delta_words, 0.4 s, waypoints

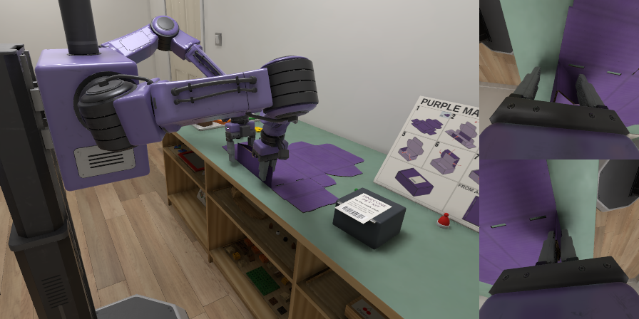R 88 444 859, -8 98 15, -89 0 -46, 13. L 14 446 1005, 7 99 -15, 88 1 47, 70. Base. Camera 1274, 1 42 91, 100 -1 0

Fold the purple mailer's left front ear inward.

R right 0 tipaway 0 close 4 L right 6 near 16 tipaway 0
